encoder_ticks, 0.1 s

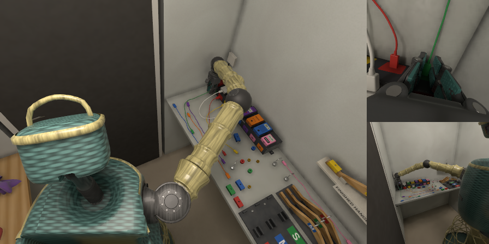R joints 102 37 46 53 -58 -68 70, 948 -500 41, 0 0 -100, 90 44 0, 19. Torso joints 668. Base. Camera -157 -211 1180, 58 -6 -81, -2 -100 6
3205,2470,2567,2652,1388,1276,2843,19,668,0,0,2048

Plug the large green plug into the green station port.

3223,2473,2562,2661,1392,1266,2848,31,668,0,0,2048
